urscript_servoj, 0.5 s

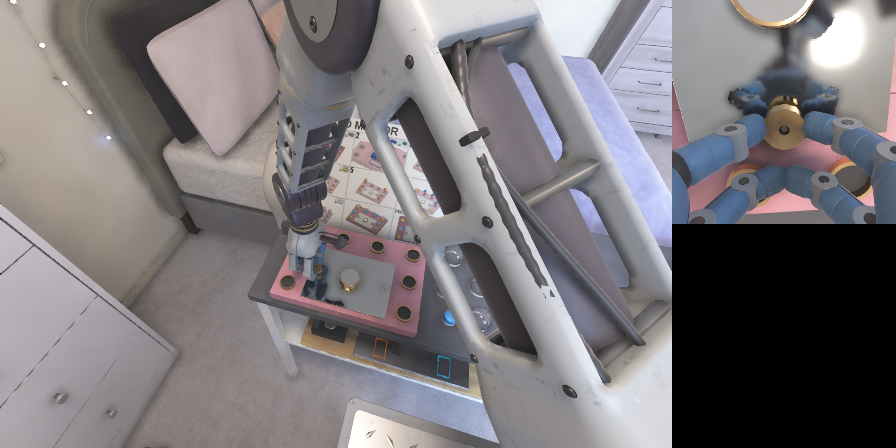R joints -46 49 108 -1 23 -130, 610 381 52, 0 0 -100, -100 6 0, 21, tips 18 -18 147, 18 19 146, -18 5 142, -18 -6 142. Torso joints 485. Base. Camera 247 211 672, 62 18 -76, 28 -96 0
servoj([-0.8056, 0.8545, 1.8842, -0.0106, 0.4046, -2.2618])
rq_move(213)
set_thumb([0.018, -0.018, 0.147])
set_index([0.018, 0.019, 0.146])
set_middle([-0.018, 0.005, 0.142])
set_ring([-0.018, -0.006, 0.142])
set_torso([0.485])
set_base([0.000, 0.000, 0.0000])

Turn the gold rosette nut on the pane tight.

servoj([-0.7682, 0.8566, 1.8784, 0.0011, 0.4044, -1.1947])
rq_move(243)
set_thumb([0.019, 0.000, 0.140])
set_index([0.018, -0.006, 0.135])
set_middle([-0.018, -0.006, 0.137])
set_ring([-0.018, 0.005, 0.137])
set_base([0.000, 0.000, 0.0001])
